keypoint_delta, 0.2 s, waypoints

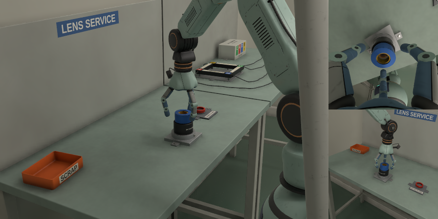R 54 493 1274, 0 100 0, 100 0 1, 89, tips 0 -53 147, 45 26 147, -45 26 147. Base. Camera 590, -1 35 94, 100 2 0

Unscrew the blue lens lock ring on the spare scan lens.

R501510500516499501483499501t500505500i490494500m510494500
